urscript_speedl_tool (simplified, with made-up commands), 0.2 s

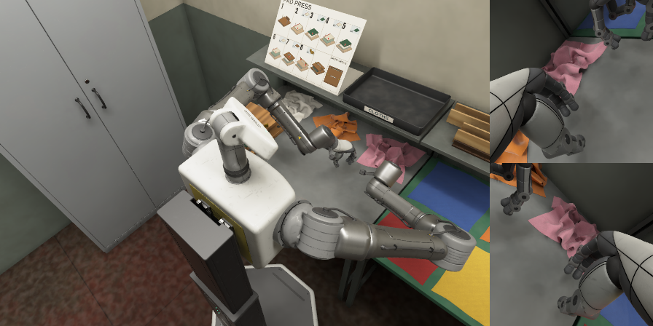R 413 1207 842, 0 100 -1, 48 1 87, 37, tips 14 25 134, 25 77 136, 7 78 136, -11 44 72. L 279 1206 967, -1 100 0, -94 -1 -33, 39, tips 14 -23 134, 25 -78 136, 7 -77 135, -11 -43 72. Base. Camera 2050, -10 76 64, 99 14 0

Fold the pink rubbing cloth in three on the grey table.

right: speedl(in_tool([-0.117, 0.105, 0.072, 0.00, 0.00, -0.36]), a=5)
right: rq_move(178)
right: set_thumb([0.003, 0.036, -0.010])
right: set_index([0.000, -0.024, -0.005])
right: set_middle([0.000, -0.018, -0.010])
right: set_ring([0.000, 0.000, 0.000])
left: speedl(in_tool([0.030, -0.155, 0.070, 0.00, 0.00, 0.00]), a=5)
left: rq_move(171)
left: set_thumb([0.001, -0.011, 0.000])
left: set_index([0.000, 0.000, 0.000])
left: set_middle([0.000, 0.000, 0.000])
left: set_ring([0.000, 0.000, 0.000])
set_base([0.000, 0.000, 0.00])
